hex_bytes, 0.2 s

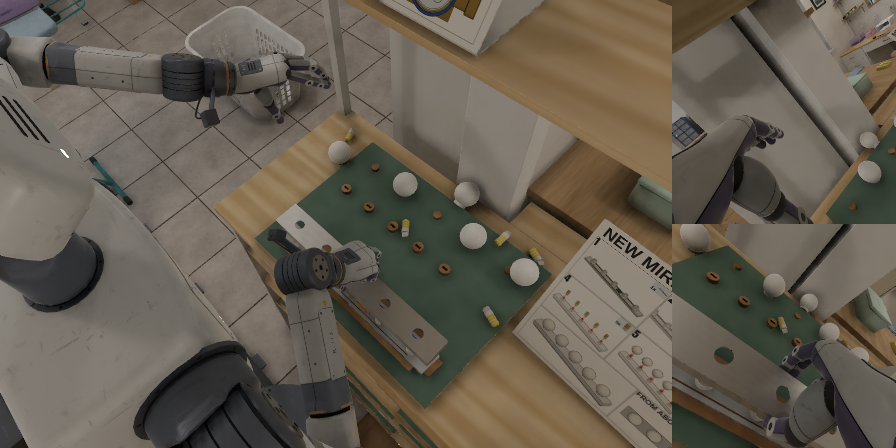R -73 940 447, 0 100 0, 73 0 68, 52, tips 15 14 124, 23 81 125, 6 81 125, -10 42 56, -22 42 51. L -150 718 716, 49 86 13, -83 51 -23, 96, tips 15 12 123, 21 -106 124, 4 -106 125, -13 -107 122, -28 -104 102. Base. Camera 1022, -10 85 52, 99 12 0

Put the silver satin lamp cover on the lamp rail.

8017858868008008009C7800800800800800800800800800800800800800800800800800800800800800000800800800800800800800800800800800800800800800800800800
